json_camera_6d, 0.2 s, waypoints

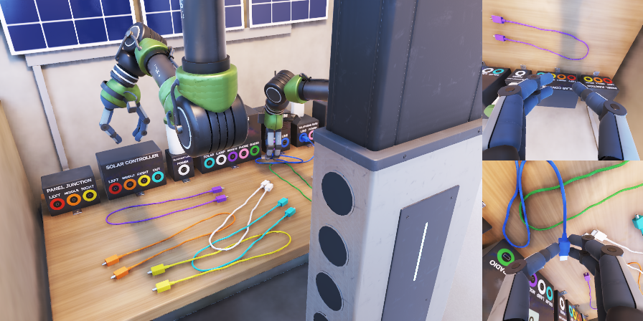R 92 -21 1175, -4 93 37, 14 37 -92, 10, tips 0 -11 143, 12 17 145, -12 14 146. L -287 -63 939, -4 81 58, -88 25 -41, 29, tips 0 24 146, 12 -22 147, -12 -22 147. Base. Camera 584, -4 -89 -45
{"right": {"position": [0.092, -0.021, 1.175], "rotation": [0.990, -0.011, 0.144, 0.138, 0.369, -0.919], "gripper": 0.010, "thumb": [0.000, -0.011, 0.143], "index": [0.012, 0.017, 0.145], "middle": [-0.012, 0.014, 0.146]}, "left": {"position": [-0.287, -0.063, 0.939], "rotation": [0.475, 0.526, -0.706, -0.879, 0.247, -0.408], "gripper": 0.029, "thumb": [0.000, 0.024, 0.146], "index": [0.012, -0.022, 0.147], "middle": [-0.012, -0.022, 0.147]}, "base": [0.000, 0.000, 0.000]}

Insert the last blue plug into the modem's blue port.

{"right": {"position": [0.134, -0.039, 1.215], "rotation": [0.968, 0.155, -0.199, -0.243, 0.359, -0.901], "gripper": 0.000, "thumb": [0.000, 0.021, 0.121], "index": [0.012, -0.014, 0.129], "middle": [-0.012, -0.022, 0.124]}, "left": {"position": [-0.288, -0.063, 0.939], "rotation": [0.475, 0.525, -0.706, -0.879, 0.248, -0.407], "gripper": 0.029, "thumb": [0.000, 0.024, 0.146], "index": [0.012, -0.023, 0.147], "middle": [-0.012, -0.023, 0.147]}, "base": [0.000, 0.000, 0.000]}
